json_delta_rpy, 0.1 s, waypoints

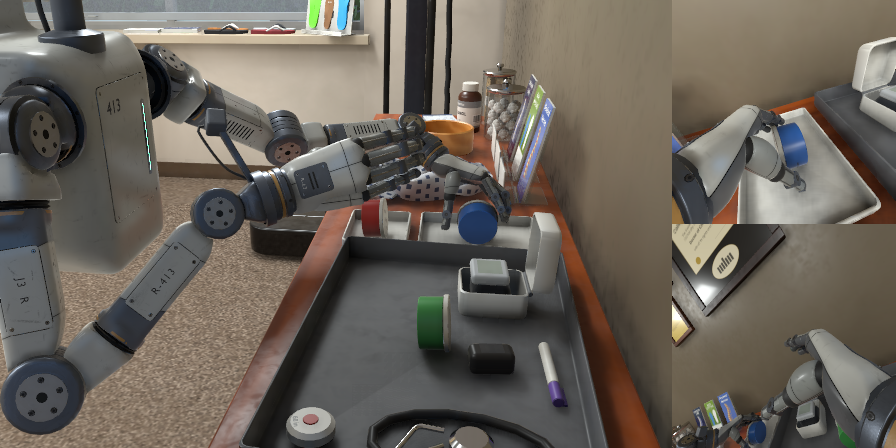R 426 16 277, 42 90 -7, 84 -36 40, 96, tips 15 -12 123, 21 106 124, 4 106 125, -13 107 122, -28 104 102. L 579 379 47, 18 -49 -85, -98 1 -21, 94, tips 15 8 124, 21 -101 126, 4 -102 125, -12 -102 122, -28 -101 104. Camera 516 -793 505, -16 91 -38, 99 17 -1

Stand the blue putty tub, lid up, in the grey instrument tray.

{"right": {"position": {"x": -0.1, "y": 0.0, "z": 0.0}}, "left": {"position": {"x": 0.4, "y": -0.9, "z": -1.3}, "rotation": {"roll": 0.1, "pitch": 0.0, "yaw": 0.1}, "grip": 0.99, "thumb": {"thumb_x": 0.1, "thumb_y": 0.4, "thumb_z": 0.1}, "index": {"index_x": -0.1, "index_y": -0.1, "index_z": 0.0}, "middle": {"middle_x": 0.0, "middle_y": 0.7, "middle_z": 0.5}, "ring": {"ring_x": -0.1, "ring_y": 0.2, "ring_z": 0.0}, "little": {"little_x": 0.0, "little_y": -0.1, "little_z": 0.2}}}
